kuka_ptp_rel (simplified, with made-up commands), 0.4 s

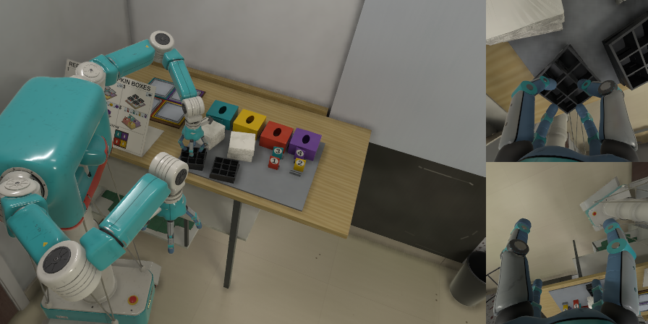R joints 89 69 -60 108 -72 103 143, 417 -260 1136, 0 0 -100, -15 99 0, 126, tips 0 -73 124, 73 0 123, 0 73 123, -72 0 123. L joints 75 72 -88 116 -95 69 61, 400 300 896, 0 0 -100, 100 0 0, 46, tips 0 30 123, 30 0 123, 0 -30 123, -29 0 123. Torso joints 467. Base. Camera 554 -893 2023, 3 71 -70, 99 4 9

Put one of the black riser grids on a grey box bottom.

R: PTP_REL {A1 -0.26, A2 0.04, A3 -0.10, A4 0.20, A5 -0.18, A6 -0.25, A7 0.01}
R: GRIP(125.7)
L: PTP_REL {A1 -2.67, A2 -2.64, A3 -2.44, A4 -2.61, A5 -3.43, A6 -3.29, A7 0.42}
L: GRIP(46.6)
SET_torso({t1 2.2})
